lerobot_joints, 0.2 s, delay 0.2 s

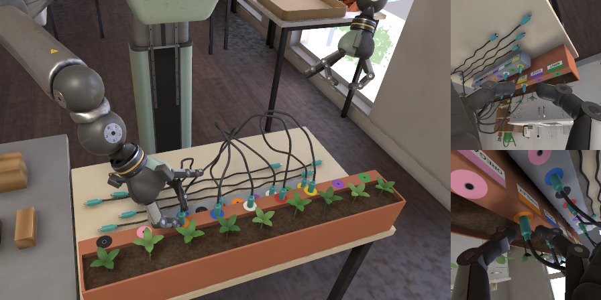R joints 83 36 -91 66 -57 16 -20, 701 -158 140, 20 49 -85, -82 56 13, 24, tips 0 -22 145, 23 103 129, 0 20 147, -23 99 132. L joints 111 84 -106 118 -64 9 -9, 504 354 244, 35 -35 -87, 71 71 0, 24, tips 0 22 129, 23 -101 131, 0 -20 131, -23 -102 129. Torso joints 748. Base. Camera 1162 -278 711, -70 32 -64, 36 93 7
{"right_j1.pos": 82.9, "right_j2.pos": 35.6, "right_j3.pos": -90.8, "right_j4.pos": 66.4, "right_j5.pos": -56.7, "right_j6.pos": 15.7, "right_j7.pos": -20.0, "right_grip.pos": 19, "right_thumb_x.pos": 0.0, "right_thumb_y.pos": -21.9, "right_thumb_z.pos": 144.9, "right_index_x.pos": 23.0, "right_index_y.pos": 102.5, "right_index_z.pos": 129.0, "right_middle_x.pos": 0.0, "right_middle_y.pos": 19.9, "right_middle_z.pos": 146.6, "right_ring_x.pos": -23.0, "right_ring_y.pos": 99.4, "right_ring_z.pos": 132.1, "left_j1.pos": 110.7, "left_j2.pos": 84.4, "left_j3.pos": -105.6, "left_j4.pos": 117.9, "left_j5.pos": -64.0, "left_j6.pos": 9.2, "left_j7.pos": -8.6, "left_grip.pos": 19, "left_thumb_x.pos": 0.0, "left_thumb_y.pos": 21.8, "left_thumb_z.pos": 128.8, "left_index_x.pos": 23.0, "left_index_y.pos": -100.9, "left_index_z.pos": 130.8, "left_middle_x.pos": 0.0, "left_middle_y.pos": -20.3, "left_middle_z.pos": 130.9, "left_ring_x.pos": -23.0, "left_ring_y.pos": -102.4, "left_ring_z.pos": 129.2, "t1.pos": 747.8, "forward.pos": 0.0, "left.pos": 0.0, "turn_left.pos": 0.0}

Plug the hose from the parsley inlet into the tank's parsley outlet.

{"right_j1.pos": 85.4, "right_j2.pos": 39.4, "right_j3.pos": -89.6, "right_j4.pos": 70.3, "right_j5.pos": -59.9, "right_j6.pos": 16.3, "right_j7.pos": -19.4, "right_grip.pos": 18, "right_thumb_x.pos": 0.0, "right_thumb_y.pos": -20.9, "right_thumb_z.pos": 144.7, "right_index_x.pos": 23.0, "right_index_y.pos": 102.2, "right_index_z.pos": 129.1, "right_middle_x.pos": 0.0, "right_middle_y.pos": 19.5, "right_middle_z.pos": 146.4, "right_ring_x.pos": -23.0, "right_ring_y.pos": 102.9, "right_ring_z.pos": 128.6, "left_j1.pos": 110.6, "left_j2.pos": 84.5, "left_j3.pos": -105.6, "left_j4.pos": 118.0, "left_j5.pos": -64.0, "left_j6.pos": 9.2, "left_j7.pos": -8.7, "left_grip.pos": 19, "left_thumb_x.pos": 0.0, "left_thumb_y.pos": 22.1, "left_thumb_z.pos": 128.9, "left_index_x.pos": 23.0, "left_index_y.pos": -103.2, "left_index_z.pos": 128.5, "left_middle_x.pos": 0.0, "left_middle_y.pos": -21.1, "left_middle_z.pos": 130.2, "left_ring_x.pos": -23.0, "left_ring_y.pos": -102.7, "left_ring_z.pos": 128.8, "t1.pos": 748.0, "forward.pos": 0.0, "left.pos": -0.1, "turn_left.pos": 0.0}
